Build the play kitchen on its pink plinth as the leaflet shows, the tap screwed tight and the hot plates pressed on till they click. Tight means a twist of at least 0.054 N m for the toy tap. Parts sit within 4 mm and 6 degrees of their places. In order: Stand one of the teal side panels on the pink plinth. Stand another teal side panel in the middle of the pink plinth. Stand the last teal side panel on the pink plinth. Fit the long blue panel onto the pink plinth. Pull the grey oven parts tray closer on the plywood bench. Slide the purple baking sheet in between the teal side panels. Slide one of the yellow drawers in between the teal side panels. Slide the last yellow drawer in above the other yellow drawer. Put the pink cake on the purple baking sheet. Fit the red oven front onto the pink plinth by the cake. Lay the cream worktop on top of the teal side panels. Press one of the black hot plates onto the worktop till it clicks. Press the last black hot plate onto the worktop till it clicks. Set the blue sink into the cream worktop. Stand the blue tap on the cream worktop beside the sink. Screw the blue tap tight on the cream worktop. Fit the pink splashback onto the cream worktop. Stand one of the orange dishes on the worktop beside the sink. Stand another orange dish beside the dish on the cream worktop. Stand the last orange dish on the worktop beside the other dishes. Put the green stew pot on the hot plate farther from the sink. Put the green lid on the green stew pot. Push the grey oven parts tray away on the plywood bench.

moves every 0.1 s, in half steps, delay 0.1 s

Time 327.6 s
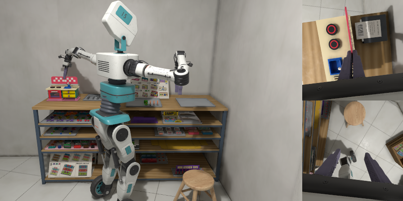C515 R552580622500600500518500402070e547540552 L280586786475597498490500600003e341517726

L503502500500500497500
L503504500498500496500
L504506501500500494500
L501506501500500494500
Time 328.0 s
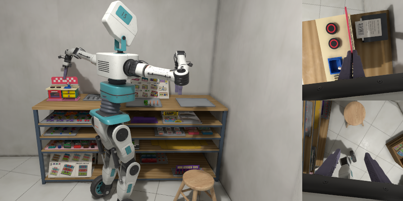C515 R552580622500600500518500402070e547540552 L281586786478597497491500600003e341518727

L500504500
L501506501
L500506500
L500508500
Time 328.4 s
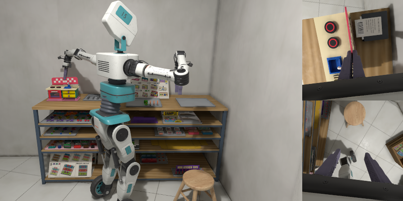C515 R552580622500600500518500402070e547540552 L281588786480598497490501600003e342520729

L499508499
L500506500
L497502500
L496500499
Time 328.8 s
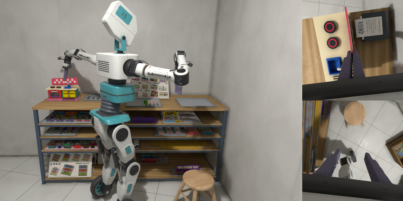C515 R552580622500600500518500402070e547540552 L280589786480598497490501600003e341521729

L496500499
L496500499
L497506500
L497512500
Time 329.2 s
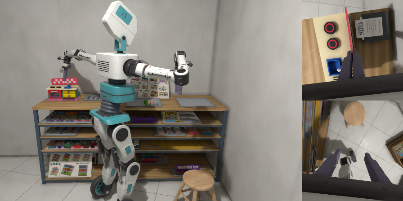C515 R552580622500600500518500402070e547540552 L280590786480598498490500600003e342522730

L500512500499500501500
L503508500499500504500
L506508500499500504500
L506506500500500503500
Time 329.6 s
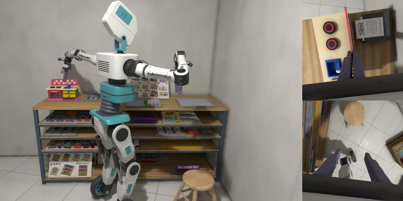C515 R552580622500600500518500402070e547540552 L280592786477597497490501599003e342522729

L504504498
hold
hold
L503502500500500497523
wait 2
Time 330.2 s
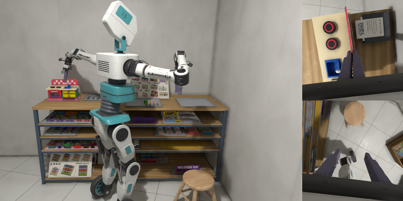C515 R552580622500600500518500402070e547540552 L280593786476597497490501599003e340520727

hold
hold
L500500500500500500500
L500498500
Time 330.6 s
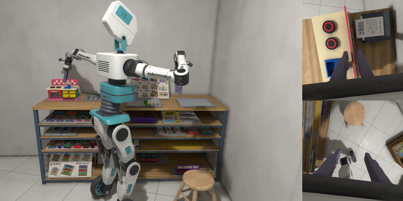C515 R552580622500600500518500402070e547540552 L280593786476597497490501599026e341521728

L499486499
L501472499500502500538
L513452498500506500500
L528442499501512499500
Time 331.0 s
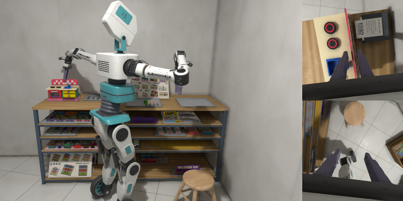C515 R552580622500600500518500402070e547540552 L281589786476597497491501600026e341519727

L554460498500522497500e485452451
L578486496500530497500e479458440
L588498497500534497500
L590500494498536496500
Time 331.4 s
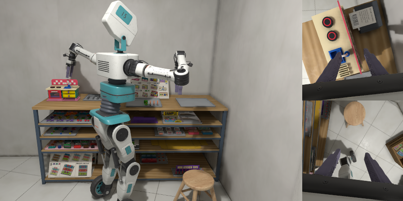C515 R552580622500600500518500402070e547540552 L294581786477597502510501600064e338508717

L592502492500538494500
L592506492500538494500
L593512491498536496500
L596516488497536494500
